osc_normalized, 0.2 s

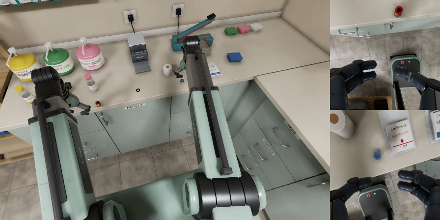R 647 -311 89, 17 -10 -98, -24 -97 5, 46, tips 0 -32 130, 12 31 130, -12 31 131. L 510 254 133, 9 3 -100, -16 -99 -5, 30, tips 0 24 129, 12 -23 130, -12 -23 131. Camera 29 -18 746, 54 -14 -83, -26 -97 0

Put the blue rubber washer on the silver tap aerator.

[-0.135, -0.032, 0.072, -0.075, -0.120, 0.142, 0.27, 0.000, 0.000, 0.000, 0.000, 0.000, 0.000, 0.000, 0.000, 0.000, 0.000, 0.000, 0.000, 0.000, 0.000, 0.000, 0.52, 0.000, 0.000, 0.000, 0.000, 0.000, 0.000, 0.000, 0.000, 0.000]
